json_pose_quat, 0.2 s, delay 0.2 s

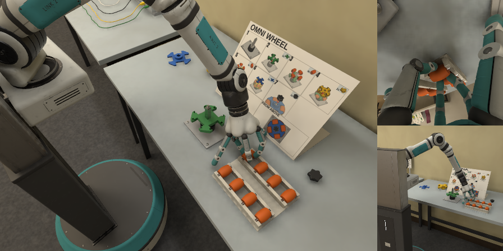R 429 -518 31, -12 -48 -87, -12 -86 50, 30, tips 0 -23 146, 110 -36 131, 13 19 147, -13 18 146, -111 -36 131. Base. Camera 16 -723 711, 40 49 -77, 73 -68 -5
{"arm": {"position": [0.429, -0.518, 0.031], "rotation": [0.255, 0.963, -0.075, -0.042], "gripper": 0.030, "thumb": [0.000, -0.023, 0.146], "index": [0.110, -0.036, 0.131], "middle": [0.013, 0.019, 0.147], "ring": [-0.013, 0.018, 0.146], "little": [-0.111, -0.036, 0.131]}, "base": [0.000, 0.000, 0.000]}

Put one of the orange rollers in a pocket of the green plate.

{"arm": {"position": [0.429, -0.519, 0.035], "rotation": [0.255, 0.963, -0.075, -0.043], "gripper": 0.015, "thumb": [0.000, -0.015, 0.143], "index": [0.100, -0.032, 0.139], "middle": [0.008, 0.011, 0.143], "ring": [-0.009, 0.011, 0.143], "little": [-0.101, -0.033, 0.140]}}
